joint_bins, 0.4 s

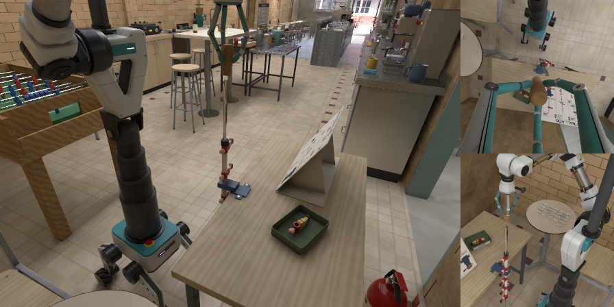R joints 136 7 -91 99 134 -89 12, 397 133 513, 0 -1 -100, 20 98 0, 25, tips 0 -18 197, 16 10 199, -17 11 199. Torso joints 373. Base. Camera 871 -547 661, -48 72 -50, 83 56 2

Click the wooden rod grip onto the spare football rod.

126 123 128 133 126 135 135 50 128 128 128 128 128 128 128 128 128 128 128 128 128
